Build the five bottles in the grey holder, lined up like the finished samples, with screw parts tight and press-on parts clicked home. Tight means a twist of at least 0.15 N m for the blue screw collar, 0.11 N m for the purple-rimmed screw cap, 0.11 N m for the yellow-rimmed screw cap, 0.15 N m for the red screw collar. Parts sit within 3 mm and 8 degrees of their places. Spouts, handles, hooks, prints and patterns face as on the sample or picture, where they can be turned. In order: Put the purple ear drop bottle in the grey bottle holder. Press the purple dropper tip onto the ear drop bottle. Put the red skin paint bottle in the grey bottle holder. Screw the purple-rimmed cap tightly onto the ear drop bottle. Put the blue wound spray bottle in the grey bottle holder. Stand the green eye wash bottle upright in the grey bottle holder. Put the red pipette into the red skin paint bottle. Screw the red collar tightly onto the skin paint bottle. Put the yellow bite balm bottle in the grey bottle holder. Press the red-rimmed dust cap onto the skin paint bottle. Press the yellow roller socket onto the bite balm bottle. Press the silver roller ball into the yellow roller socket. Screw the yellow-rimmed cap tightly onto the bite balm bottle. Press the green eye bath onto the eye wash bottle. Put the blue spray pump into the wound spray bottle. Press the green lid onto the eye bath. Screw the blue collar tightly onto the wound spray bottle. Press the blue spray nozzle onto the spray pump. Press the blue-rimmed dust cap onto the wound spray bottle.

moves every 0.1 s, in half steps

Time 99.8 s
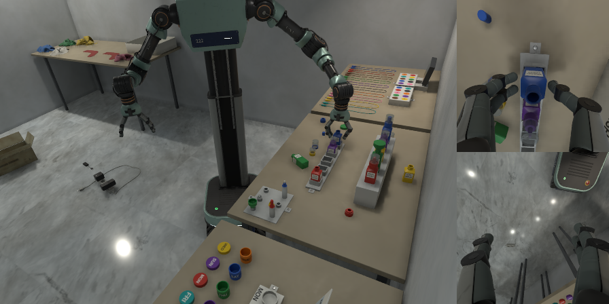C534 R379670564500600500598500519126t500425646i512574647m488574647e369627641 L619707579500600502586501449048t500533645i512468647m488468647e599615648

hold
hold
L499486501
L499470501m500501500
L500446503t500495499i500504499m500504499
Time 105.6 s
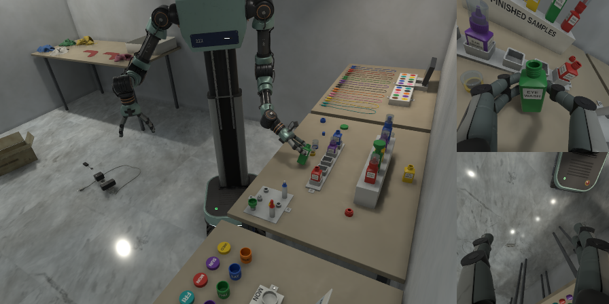C534 R379671564500600500598500519126t500425646i512574647m488574647e370627641 L573708550566545440450467420032t500525645i512476646m488476646e537643655

L513496493531528438500
L511500494526520449500
L508508497517512466500
L506516500510506484500
L504516501
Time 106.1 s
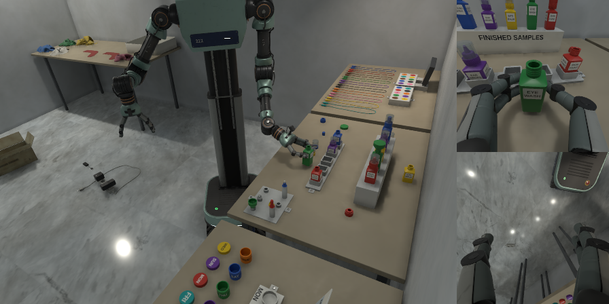C534 R379671564500600500598500519126t500425646i512574647m488574647e370627641 L575709549571533438434501425032t500525645i512476646m488476646e536644650

L503514503
L500510503
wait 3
Lt500491497i500507498m500507498
Lt500501500i500501500m500501500
Lt500501500i500499500m500499500
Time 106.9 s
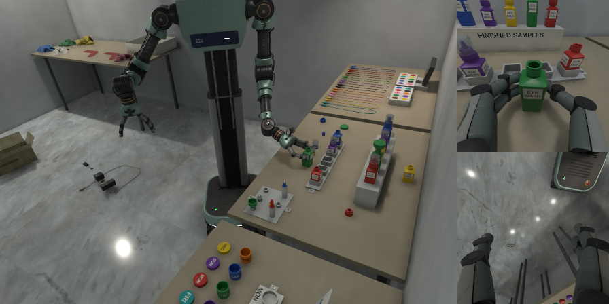C534 R379671564500600500598500519126t500425646i512574647m488574647e370627641 L575711549571533438434501425033t500526645i512475646m488475646e536644649

Lt500502500i500497500m500497500
Lt500503500i500496500m500496500
Lt500503500i500496500m500496500
Lt500503500i500496500m500496500
L503498503499500499500
